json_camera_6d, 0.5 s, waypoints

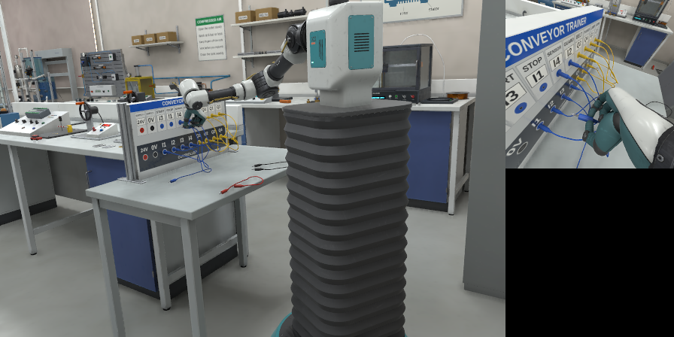R -284 -175 1879, -36 85 38, 51 -16 85, 1, tips 16 35 106, 18 56 108, 7 45 63, -10 43 56, -22 42 51. Base. Camera 1256, -6 -97 -25
{"arm": {"position": [-0.284, -0.175, 1.879], "rotation": [-0.782, -0.497, 0.377, 0.509, -0.160, 0.846], "gripper": 0.001, "thumb": [0.016, 0.035, 0.106], "index": [0.018, 0.056, 0.108], "middle": [0.007, 0.045, 0.063], "ring": [-0.010, 0.043, 0.056], "little": [-0.022, 0.042, 0.051]}, "base": [0.000, 0.000, 0.000]}

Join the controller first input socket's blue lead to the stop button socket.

{"arm": {"position": [-0.310, -0.184, 1.915], "rotation": [-0.724, -0.463, 0.511, 0.581, -0.011, 0.814], "gripper": 0.000, "thumb": [0.017, 0.045, 0.101], "index": [0.020, 0.046, 0.102], "middle": [0.007, 0.044, 0.063], "ring": [-0.010, 0.042, 0.056], "little": [-0.021, 0.042, 0.051]}, "base": [0.000, 0.000, 0.000]}
